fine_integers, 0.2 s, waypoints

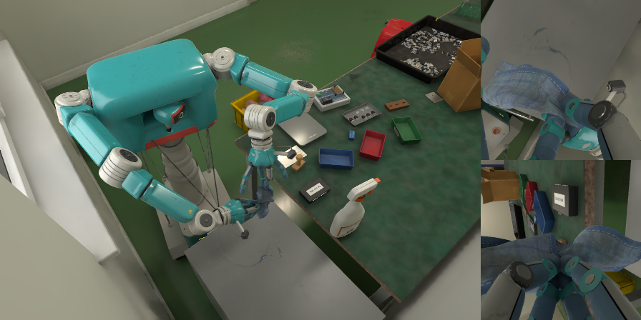R 528 176 833, -10 92 -37, -68 -34 -65, 0, tips 0 -8 125, 7 0 127, 0 4 127, -7 0 128. L 535 198 965, 40 -13 -91, 92 8 39, 0, tips 0 9 125, 75 0 122, 0 -3 127, -75 0 122. Camera 1002 -49 1756, -58 22 -79, 41 91 -5
52788,17558,83332,-18832,6795,5901,0,0,-814,12503,675,0,12671,0,413,12708,-730,0,12821,53530,19794,96509,18848,19869,2514,0,0,867,12506,7536,0,12166,0,-288,12659,-7538,0,12191

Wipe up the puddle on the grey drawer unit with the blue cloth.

51781,17485,83750,-19013,7035,5679,0,0,2452,9932,-3609,0,8313,0,-4166,8350,4223,0,8219,55273,20956,95761,19619,18841,2709,0,0,-2356,9870,7601,0,12145,0,4278,8205,-7531,0,12197
